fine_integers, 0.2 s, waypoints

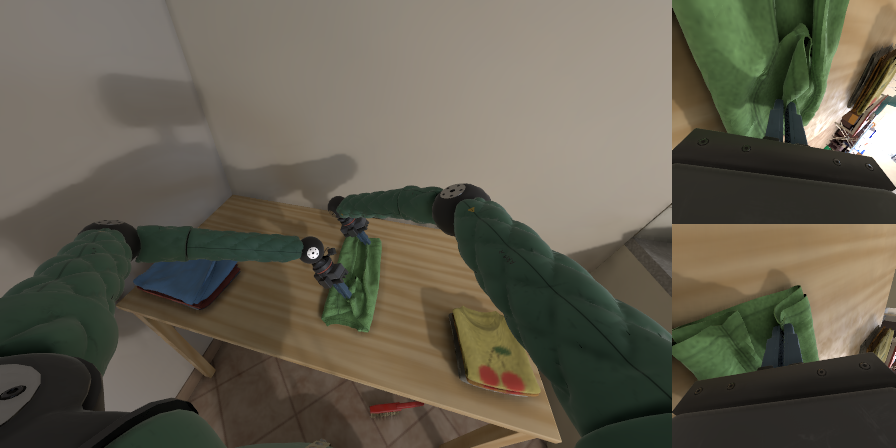R 872 75 823, -1 -62 -78, -1 -78 62, 4. L 595 104 832, -14 -63 -76, -17 -74 65, 5. Base. Camera 148 27 1555, 73 19 -66, 25 -97 0
87173,7471,82328,24700,-155,-133,364,59456,10364,83202,24266,-2676,-983,467,0,0,0

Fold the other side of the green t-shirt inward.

87170,7346,82349,24705,-154,-128,604,59494,10345,83262,24266,-2676,-981,603,1,3,3
